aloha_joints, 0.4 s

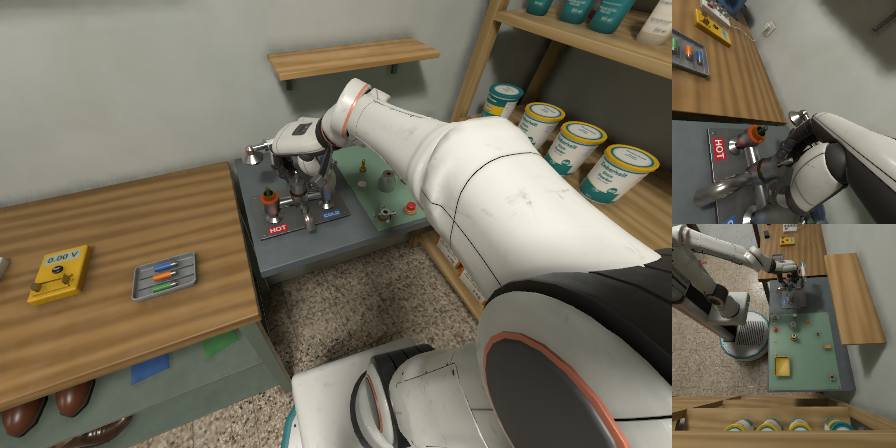R joints 5 -16 123 30 43 -91, 559 57 975, 29 -9 -95, 70 70 15, 39, tips 21 36 177, 34 96 178, 9 96 178, -14 57 94, -30 56 85. Torso joints 352. Base. Head -17 49. Camera 16 133 1416, 63 -20 -75, -30 -96 0
[0.081, -0.280, 2.149, 0.522, 0.755, -1.580, 0.28, 0.021, 0.036, 0.177, 0.034, 0.096, 0.178, 0.009, 0.096, 0.178, -0.014, 0.057, 0.094, -0.030, 0.056, 0.085, 0.352, 0.000, 0.000, 0.000, -0.300, 0.849]

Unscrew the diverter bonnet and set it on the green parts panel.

[0.016, -0.297, 2.142, 0.367, 0.734, -1.334, 0.27, 0.021, 0.037, 0.176, 0.034, 0.095, 0.178, 0.009, 0.096, 0.178, -0.014, 0.057, 0.093, -0.030, 0.056, 0.084, 0.352, 0.000, 0.000, 0.000, -0.300, 0.849]
